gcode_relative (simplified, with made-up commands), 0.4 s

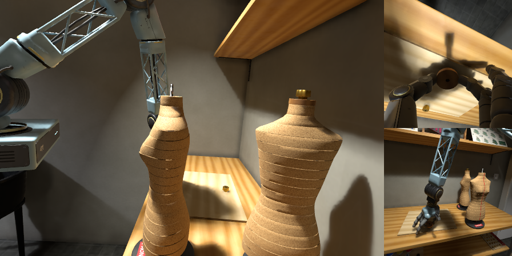R 632 100 52, 27 -1 -96, 4 100 0, 44, tips 0 -36 176, 30 95 177, 0 32 177, -30 100 175. Camera 329 -735 449, 40 90 -17, 92 -40 7

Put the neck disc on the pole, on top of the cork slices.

G91 G1 X0.2 Y-1.7 Z28.6 A0.0 B0.0 C0.0 S29.2
